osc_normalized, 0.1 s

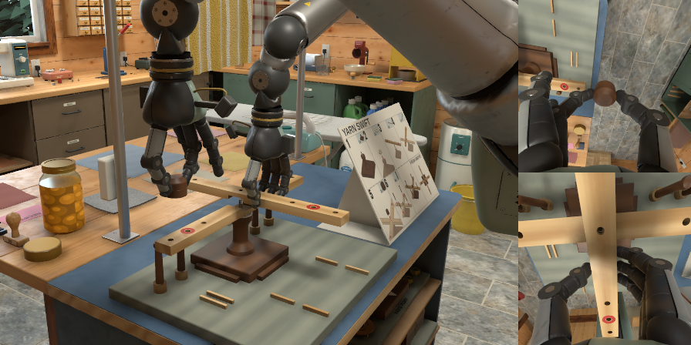R 507 -90 180, 4 -2 -100, -17 -99 1, 30, tips 0 -25 144, 23 23 147, 0 23 146, -23 23 146. L 526 195 298, 0 -1 -100, 9 100 -1, 27, tips 0 24 145, 23 -79 145, 0 -21 146, -23 -79 145. Base. Camera 126 819 548, 38 -87 -31, -92 -40 2

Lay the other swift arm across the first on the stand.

[0.001, 0.002, -0.015, 0.000, 0.000, 0.000, 0.76, 0.000, 0.000, 0.000, 0.000, 0.000, 0.000, 0.000, 0.000, 0.000, 0.000, 0.000, 0.000, 0.000, 0.000, 0.000, 0.000, 0.000, 0.000, 0.79, 0.000, 0.000, 0.000, 0.000, 0.000, 0.000, 0.000, 0.000, 0.000, 0.000, 0.000, 0.000, 0.000, 0.000, 0.000]
